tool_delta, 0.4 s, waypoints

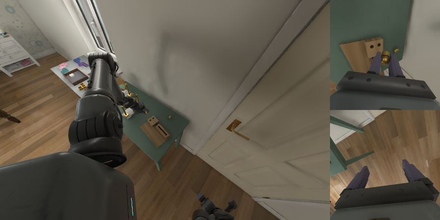R 217 758 -64, 2 98 19, 62 13 -77, 94. L -167 799 567, 51 84 20, 73 -54 42, 25. Base. Head 74 54. Camera 960, 0 81 59, 100 0 0

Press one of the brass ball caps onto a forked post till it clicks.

R500500500500500500500 L557510478509509436475 E500500
